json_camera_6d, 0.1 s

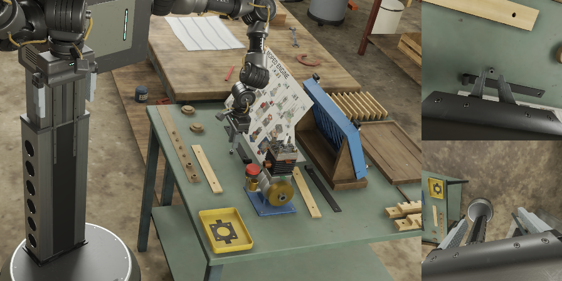R -310 -80 1258, -15 81 57, -71 32 -63, 110. L 84 6 2183, -15 81 57, -31 -58 75, 26. Base. Camera 2086, 15 -81 -57
{"right": {"position": [-0.310, -0.080, 1.258], "rotation": [0.692, 0.495, -0.525, -0.707, 0.316, -0.633], "gripper": 0.110}, "left": {"position": [0.084, 0.006, 2.183], "rotation": [-0.940, 0.063, -0.336, -0.308, -0.583, 0.752], "gripper": 0.026}, "base": [0.000, 0.000, 0.000]}

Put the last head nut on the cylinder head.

{"right": {"position": [-0.310, -0.080, 1.258], "rotation": [0.692, 0.495, -0.525, -0.707, 0.316, -0.633], "gripper": 0.110}, "left": {"position": [0.084, 0.007, 2.184], "rotation": [-0.941, 0.062, -0.334, -0.305, -0.584, 0.753], "gripper": 0.026}, "base": [0.000, 0.000, 0.000]}
